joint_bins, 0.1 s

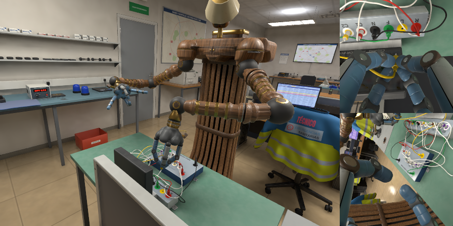R joints 95 62 -88 107 130 -77 125, 541 -354 353, 14 92 -36, -40 -28 -88, 24, tips 0 -22 163, 146 0 157, 0 22 163, -143 0 160. L joints 46 72 -97 109 54 -82 16, 713 168 184, 32 1 -95, -62 76 -20, 5, tips 0 13 176, 15 -1 175, 2 -12 176, -10 3 175. Torso joints 398. Base. Camera 1219 665 661, -70 -65 -30, -69 72 5

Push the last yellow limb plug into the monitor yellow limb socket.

128 128 128 128 128 128 128 31 128 128 128 128 128 128 128 128 128 128 128 128 126 126 131 117 137 125 128 0 128 128 128 128 128 128 128 128 128 128 128 128 128 128 128 128
